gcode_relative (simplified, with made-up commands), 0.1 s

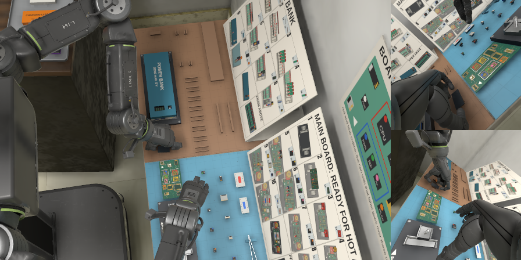R 464 -94 932, 0 1 -100, 42 91 1, 81, tips 13 -10 103, 18 89 104, 3 90 105, -10 90 102, -24 88 86. L 420 87 857, -2 0 -100, -99 11 2, 27, tips 13 -12 91, 13 -66 92, 5 -36 62, -9 -34 55, -18 -32 50. Base. Camera 417 -417 2140, 7 39 -92, 99 -16 1

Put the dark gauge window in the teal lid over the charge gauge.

T2 G91 G1 X0.0 Y0.0 Z0.0 A0.0 B0.0 C0.0 S27.4
